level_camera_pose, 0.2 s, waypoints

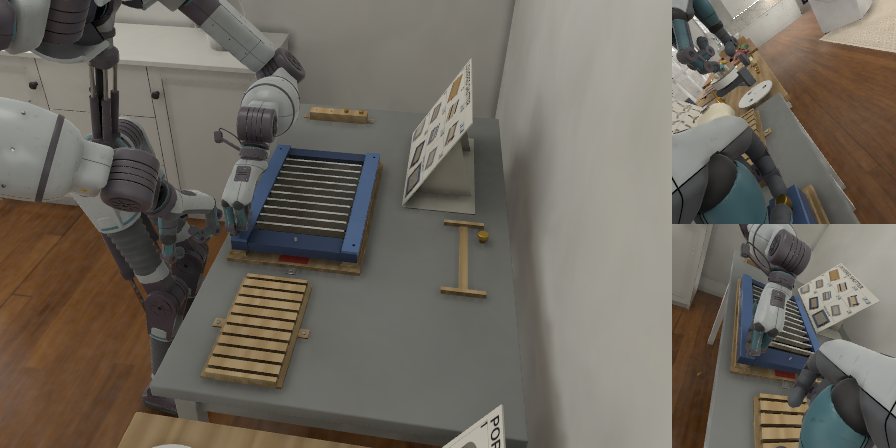R -271 745 933, 0 100 0, 61 0 79, 29, tips 24 24 134, 24 93 136, 9 55 93. L -221 872 1163, 0 100 -7, 17 7 98, 1, tips 24 -42 132, 27 -70 135, 9 -55 79. Base. Camera 1736, 0 59 81, 100 0 0
R432686483500600500561500579029t500500500i500500500m500500500 L445718541500600493517507598001t500500500i500500500m500500500 B500500500

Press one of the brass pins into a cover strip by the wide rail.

R432686483500600500561500579030i500501500m500500499 L445721541500600493517507598000t504479489i504518490
